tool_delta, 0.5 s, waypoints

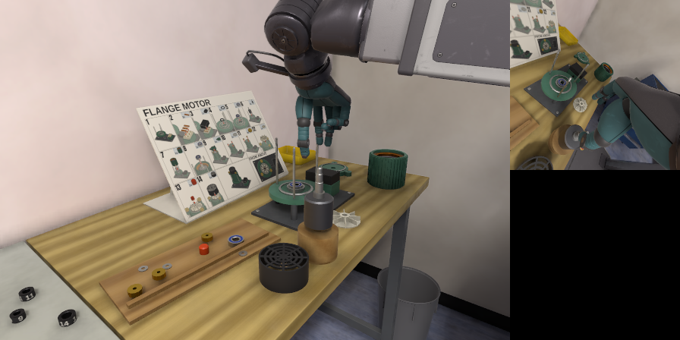R 106 159 589, 0 100 0, 56 0 83, 68, tips 15 6 122, 24 90 123, 7 89 123, -9 32 79, -18 32 70. Base. Camera 1194, -1 33 94, 100 4 0

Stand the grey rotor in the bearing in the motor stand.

R481476503501499519501t500500500i500500500m500500500r500500500l501501500 B500500500
